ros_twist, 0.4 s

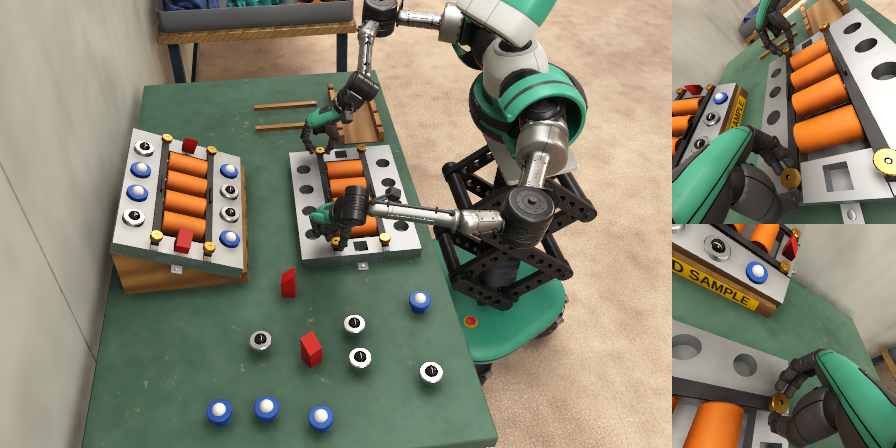R 545 -5 55, 0 0 -100, 95 -32 0, 24, tips 15 29 124, 24 68 125, 6 67 125, -10 42 57, -22 42 51. L 544 337 55, 0 1 -100, -37 93 1, 24, tips 16 -28 124, 25 -67 126, 6 -66 125, -10 -41 57, -22 -41 51. Base. Camera 658 1310 1061, -8 -71 -70, -99 12 0

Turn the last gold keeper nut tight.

right_twist: {linear: {x: 0.001, y: -0.003, z: 0.001}, angular: {x: -0.02, y: 0.01, z: 1.85}}
right_gripper: {position: 0.022}
right_thumb: {thumb_x: 0.000, thumb_y: 0.000, thumb_z: 0.000}
right_index: {index_x: 0.000, index_y: -0.003, index_z: 0.000}
right_middle: {middle_x: 0.000, middle_y: 0.000, middle_z: 0.000}
right_ring: {ring_x: 0.000, ring_y: 0.000, ring_z: 0.000}
right_little: {little_x: 0.000, little_y: 0.000, little_z: 0.000}
left_twist: {linear: {x: -0.003, y: 0.000, z: 0.002}, angular: {x: -0.02, y: 0.00, z: 1.83}}
left_gripper: {position: 0.024}
left_thumb: {thumb_x: 0.000, thumb_y: 0.000, thumb_z: 0.000}
left_index: {index_x: 0.000, index_y: 0.000, index_z: 0.000}
left_middle: {middle_x: 0.000, middle_y: 0.000, middle_z: 0.000}
left_ring: {ring_x: 0.000, ring_y: 0.000, ring_z: 0.000}
left_little: {little_x: 0.000, little_y: 0.000, little_z: 0.000}
cmd_vel: {linear: {x: 0.000, y: 0.000}, angular: {z: 0.000}}
